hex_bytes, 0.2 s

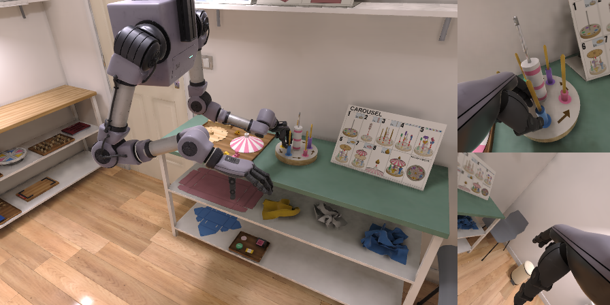R 45 578 719, 32 92 -21, 93 -35 -11, 96, tips 15 -12 123, 26 105 124, 5 106 125, -16 106 122, -40 102 103. L 272 790 1359, 30 94 -15, -49 2 -87, 29, tips 15 -25 124, 22 -69 125, 5 -69 125, -11 -40 66, -27 -38 59. Base. Camera 885, -2 52 85, 100 4 0

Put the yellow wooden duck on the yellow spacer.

80080080080080080000080080080080080080080080080080080080080080080075084E6CB800800800BC180E7C97FA80080080080080E8018008007F3800800800800800800
